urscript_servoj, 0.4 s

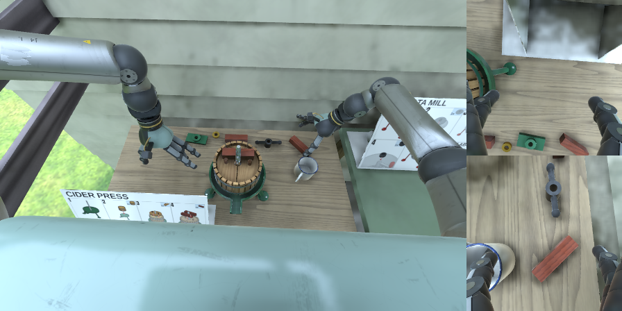R joints 49 39 -47 59 -80 -7 93, 585 -273 109, 2 44 -90, 100 1 3, 126, tips 0 -72 145, 23 102 130, 0 71 147, -23 102 129. L joints 104 45 -121 117 -72 14 68, 392 236 231, -26 -2 -97, 0 100 -2, 118, tips 0 69 145, 23 -98 133, 0 -67 147, -23 -102 129. Torso joints 803. Base. Camera 121 3 791, 48 2 -88, 5 -100 0
servoj([0.8493, 0.6832, -0.8210, 1.0269, -1.3956, -0.1220, 1.6281]) # right
rq_move(0) # right
set_thumb([0.000, -0.072, 0.145]) # right
set_index([0.023, 0.102, 0.130]) # right
set_middle([0.000, 0.071, 0.147]) # right
set_ring([-0.023, 0.102, 0.129]) # right
servoj([1.8088, 0.7917, -2.1061, 2.0391, -1.2527, 0.2380, 1.1893]) # left
rq_move(16) # left
set_thumb([0.000, 0.069, 0.145]) # left
set_index([0.023, -0.098, 0.133]) # left
set_middle([0.000, -0.067, 0.147]) # left
set_ring([-0.023, -0.102, 0.129]) # left
set_torso([0.803])
set_base([0.000, 0.000, 0.0000])

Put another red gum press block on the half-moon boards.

servoj([1.0925, 0.6131, -1.2186, 0.8690, -1.3613, -0.0238, 1.4347]) # right
set_index([0.023, 0.103, 0.130]) # right
servoj([1.8082, 0.7923, -2.1063, 2.0401, -1.2519, 0.2368, 1.1898]) # left
rq_move(15) # left
set_index([0.023, -0.101, 0.130]) # left
set_base([0.000, 0.000, 0.0002])
